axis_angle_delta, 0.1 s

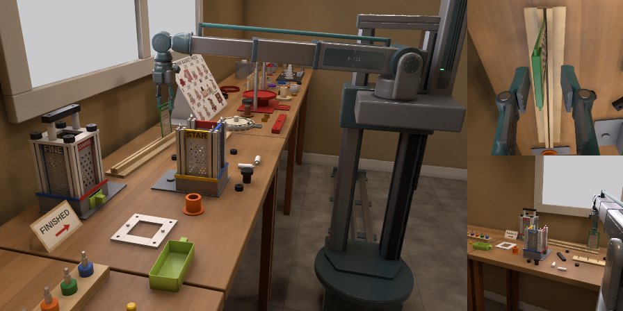R 263 -824 147, 0 0 -100, 8 100 0, 34. Base. Camera 1564 -239 508, -90 -22 -37, -24 97 2

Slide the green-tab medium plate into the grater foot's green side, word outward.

position: 0.0 0.0 -0.1; rotation: 0.03 0.01 -1.00 0.5; gripper: 0.0
